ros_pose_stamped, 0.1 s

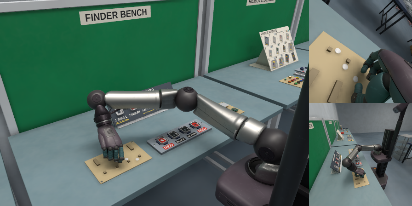R 451 376 16, 0 5 -100, -100 7 0, 13, tips 18 27 106, 17 67 108, 7 44 74, -10 40 66, -22 39 59. Base. Camera -222 682 625, 72 -53 -46, -60 -80 -1
pose: {position: {x: 0.4513, y: 0.3755, z: 0.0158}, orientation: {x: -0.681, y: 0.732, z: 0.019, w: 0.018}}
gripper: {position: 0.0128}
thumb: {thumb_x: 0.0175, thumb_y: 0.0274, thumb_z: 0.1062}
index: {index_x: 0.0175, index_y: 0.0669, index_z: 0.1078}
middle: {middle_x: 0.0066, middle_y: 0.0435, middle_z: 0.0741}
ring: {ring_x: -0.0095, ring_y: 0.0403, ring_z: 0.0659}
little: {little_x: -0.0216, little_y: 0.0392, little_z: 0.0594}
base: {forward: 0.0000, left: 0.0000, turn_left: 0.000}

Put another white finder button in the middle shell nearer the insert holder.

pose: {position: {x: 0.4510, y: 0.3755, z: 0.0131}, orientation: {x: -0.681, y: 0.731, z: 0.019, w: 0.019}}
gripper: {position: 0.0125}
thumb: {thumb_x: 0.0171, thumb_y: 0.0277, thumb_z: 0.1063}
middle: {middle_x: 0.0066, middle_y: 0.0434, middle_z: 0.0734}
ring: {ring_x: -0.0096, ring_y: 0.0403, ring_z: 0.0660}
little: {little_x: -0.0214, little_y: 0.0392, little_z: 0.0595}
base: {forward: 0.0000, left: 0.0002, turn_left: 0.000}
